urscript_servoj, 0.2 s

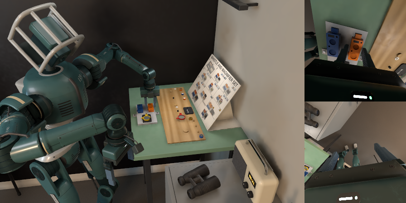R joints 111 43 -97 89 -75 98 -133, 495 -223 260, 0 0 -100, 0 -100 0, 110. L joints 98 108 -116 123 78 -76 139, 257 462 34, -1 0 -100, 85 53 -1, 40. Torso joints 465. Base. Camera 871 -718 904, -38 75 -54, 90 43 -4
servoj([1.9306, 0.7456, -1.6852, 1.5550, -1.3090, 1.7053, -2.3296]) # right
rq_move(0) # right
servoj([1.7138, 1.8780, -2.0318, 2.1433, 1.3588, -1.3284, 2.4278]) # left
rq_move(161) # left
set_torso([0.465])
set_base([0.000, 0.000, 0.0000])

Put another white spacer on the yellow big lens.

servoj([1.9298, 0.7465, -1.6855, 1.5563, -1.3097, 1.7042, -2.3291]) # right
servoj([1.7415, 1.8919, -2.0163, 2.1497, 1.3726, -1.3692, 2.4164]) # left
rq_move(147) # left
set_base([0.000, 0.000, 0.0002])
